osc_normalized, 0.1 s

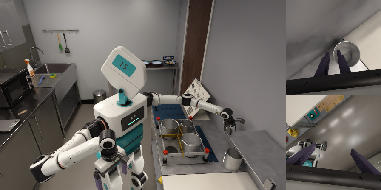R 330 -330 310, 0 0 -100, 0 -100 0, 128. L 665 494 145, 41 10 -91, 25 -97 1, 26. Base. Camera 781 -631 1046, -58 66 -47, 75 66 -1

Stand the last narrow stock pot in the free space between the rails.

[0.000, 0.000, 0.000, 0.000, 0.000, 0.000, -1.00, 0.002, 0.001, -0.053, 0.006, 0.005, -0.007, 0.59, 0.000, 0.000, 0.000]
